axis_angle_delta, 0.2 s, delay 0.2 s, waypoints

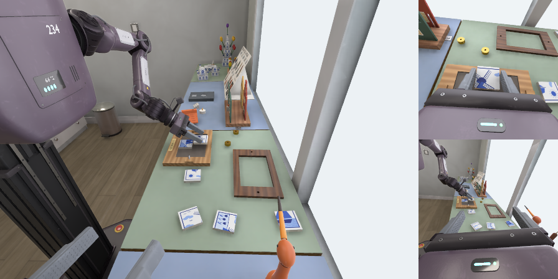R 364 -301 249, 33 94 -7, 91 -29 29, 110. L 404 259 57, 81 0 -59, 0 -100 0, 56. Base. Camera 494 -423 482, -6 84 -54, 100 5 -4

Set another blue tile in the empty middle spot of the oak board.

right position: 0.0 0.0 0.0
left position: -0.6 -0.2 -0.6; rotation: -0.10 -0.86 0.50 0.1; gripper: 4.8
base: 0.0 0.0 0.0
